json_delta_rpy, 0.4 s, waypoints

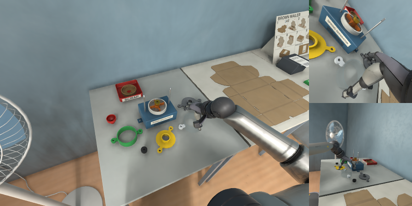R 416 -334 53, 1 0 -100, 100 0 1, 81, tips 13 -18 99, 18 96 100, 3 96 101, -10 97 98. Base. Head -22 48. Camera 123 -32 580, 62 -26 -74, -38 -92 0

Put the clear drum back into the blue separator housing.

{"arm": {"position": {"x": -0.6, "y": -0.5, "z": -21.8}, "rotation": {"roll": 0.0, "pitch": 0.0, "yaw": 0.1}, "thumb": {"thumb_x": -0.1, "thumb_y": -0.2, "thumb_z": -0.1}, "index": {"index_x": 0.2, "index_y": 0.8, "index_z": 0.1}, "middle": {"middle_x": 0.0, "middle_y": 0.4, "middle_z": -0.6}, "ring": {"ring_x": -0.1, "ring_y": 0.0, "ring_z": 0.1}}, "base": {"forward": 0.1, "left": -0.1, "turn_left": 0.0}, "head": {"pan": 0.1, "tilt": 0.0}}
